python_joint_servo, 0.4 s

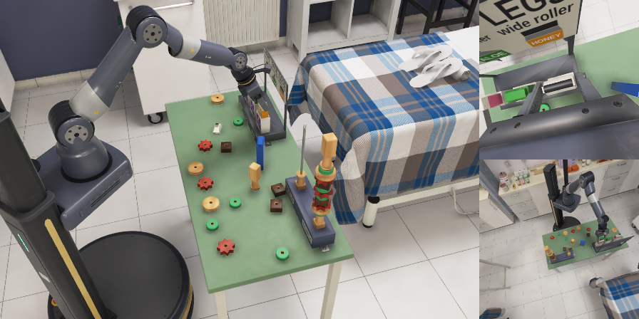R joints 27 55 66 -11 34 22, 629 -320 915, 33 -29 -90, -66 -75 0, 60. Torso joints 527. Base. Camera -528 -1029 1934, 59 42 -69, 55 -83 -4
arm.servo_j([0.475, 0.966, 1.143, -0.197, 0.593, 0.386])
arm.gripper.move(0.060)
torso.move(0.527)
base.move(0.000, 0.000, 0.000)

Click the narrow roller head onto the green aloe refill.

arm.servo_j([0.454, 0.876, 1.245, -0.246, 0.595, 0.484])
